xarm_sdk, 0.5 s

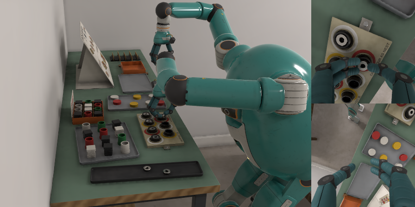R 325 -424 173, 1 1 -100, 89 46 2, 35, tips 0 -27 146, 12 25 146, -12 25 146. L 379 -155 26, 4 3 -100, -95 -31 -5, 15, tips 0 17 129, 12 -14 131, -12 -15 131. Base. Camera 665 1119 651, -18 -90 -40, -98 19 2
right.set_servo_cartesian([325.0, -423.7, 173.0, 179.1, -0.2, 117.3])
right.set_gripper_position(235)
right.move_thumb(0.0, -26.8, 145.6)
right.move_index(11.5, 25.1, 146.3)
right.move_middle(-11.5, 25.1, 146.3)
left.set_servo_cartesian([379.1, -154.8, 26.2, -177.2, 0.6, -71.7])
left.set_gripper_position(99)
left.move_thumb(0.0, 17.3, 129.2)
left.move_index(11.5, -13.9, 130.6)
left.move_middle(-11.5, -14.9, 131.0)
base.move(0.0, 0.0, 0.0)

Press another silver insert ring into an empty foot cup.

right.set_servo_cartesian([325.3, -423.6, 172.8, 179.1, -0.2, 117.3])
right.move_thumb(0.0, -26.5, 145.5)
right.move_index(11.5, 24.5, 146.2)
right.move_middle(-11.5, 24.4, 146.2)
left.set_gripper_position(147)
left.move_thumb(0.0, 21.6, 129.0)
left.move_index(11.5, -18.1, 130.6)
left.move_middle(-11.5, -19.3, 131.2)
base.move(0.0, -0.2, 0.0)
